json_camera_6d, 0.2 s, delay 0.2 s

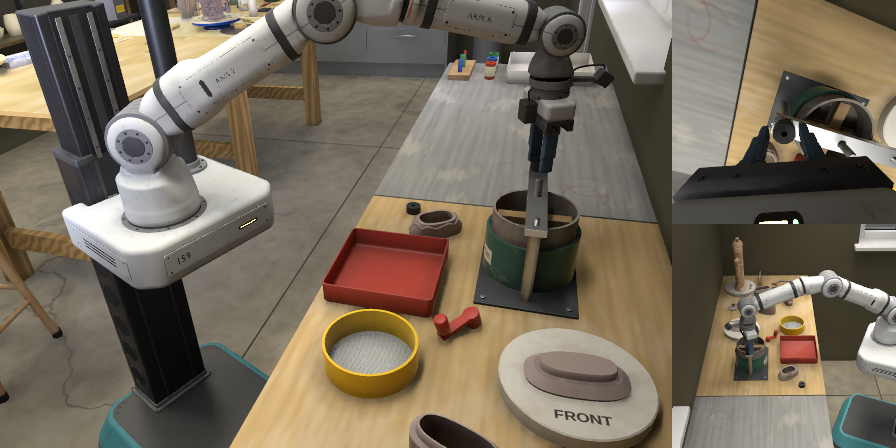R 369 -116 978, 6 86 50, 8 50 -86, 41. Base. Camera 594, -6 -86 -51
{"arm": {"position": [0.369, -0.116, 0.978], "rotation": [0.995, -0.093, 0.034, 0.076, 0.500, -0.863], "gripper": 0.041}, "base": [0.000, 0.000, 0.000]}

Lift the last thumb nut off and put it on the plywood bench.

{"arm": {"position": [0.369, -0.116, 0.978], "rotation": [0.661, 0.345, -0.667, -0.748, 0.378, -0.545], "gripper": 0.041}, "base": [0.000, 0.000, 0.000]}
